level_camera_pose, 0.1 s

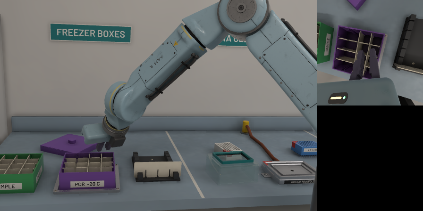R -130 326 892, -32 78 54, 86 0 51, 14. Camera 419, 1 23 97, 100 -4 0
R467582473468578554586500551014

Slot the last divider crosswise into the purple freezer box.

R472581473461580547577500564014
